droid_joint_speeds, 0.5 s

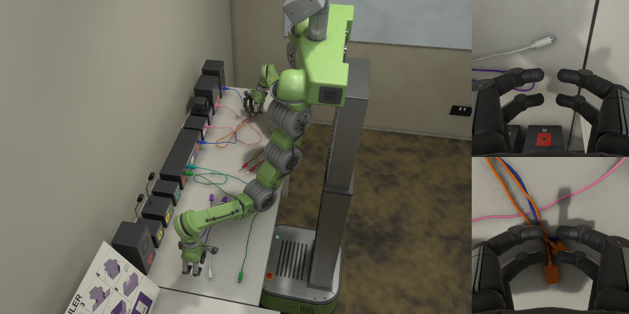R joints 56 -9 18 94 161 120 136, 362 -445 879, 36 14 -92, 63 -76 13, 14, tips 19 -15 131, 18 15 130, -18 15 130, -18 -15 130. L joints 51 8 16 87 123 145 -18, 350 526 925, 0 0 -100, 0 100 0, 14, tips 19 15 130, 18 -15 130, -18 -16 130, -18 15 130. Torso joints 818. Base. Camera -31 1261 2249, 20 -69 -70, -97 -24 -4

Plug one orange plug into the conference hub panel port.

[0.10, 0.07, -0.07, -0.14, 0.06, -0.10, -0.16, 0.89, 0.000, 0.000, 0.000, 0.000, 0.000, 0.000, 0.000, 0.000, 0.000, 0.000, 0.000, 0.000, 0.00, 0.00, 0.00, 0.00, 0.00, 0.00, 0.00, 0.89, 0.000, 0.000, 0.000, 0.000, 0.000, 0.000, 0.000, 0.000, 0.000, 0.000, 0.000, 0.000, 0.000, 0.000, 0.000, 0.000]
